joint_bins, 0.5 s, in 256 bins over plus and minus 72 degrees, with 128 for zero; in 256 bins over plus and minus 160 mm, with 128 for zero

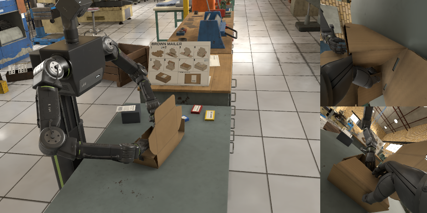R joints 30 44 -60 88 123 -47 -91, 424 -85 79, 2 48 -88, 3 88 48, 58, tips 13 4 104, 18 74 105, 4 74 106, -11 75 102, -23 76 91. L joints 17 47 -60 104 30 -23 -52, 444 125 23, 69 4 -72, 5 99 10, 0, tips 15 -32 104, 17 -42 105, 4 -38 103, -10 -35 100, -23 -40 92. Torso joints 829. Base. Camera 1020 -1177 900, -38 82 -43, 92 39 -6

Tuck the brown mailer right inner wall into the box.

150 125 103 139 83 136 182 177 128 129 128 128 128 128 128 128 127 128 128 128 128 128 128 128 128 128 128 128 128 128 0 128 128 128 128 128 128 128 128 128 129 130 127 128 128 128 128 128 128 128
